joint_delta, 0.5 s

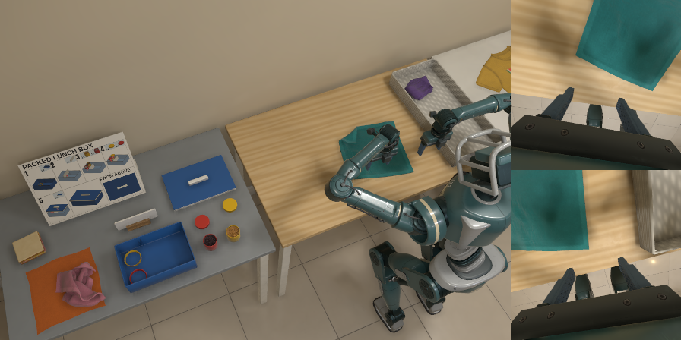R joints 111 27 -93 115 -70 88 -91, 353 -55 968, 1 0 -100, -4 -100 0, 78. L joints 111 51 -94 120 -73 94 -114, 372 184 968, 0 0 -100, -6 -100 0, 78. Torso joints 300. Base. Camera -412 1029 2601, 49 -19 -85, -38 -93 -1

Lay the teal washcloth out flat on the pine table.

R424427420478399413609454 L403544433420377423256454 B500500500
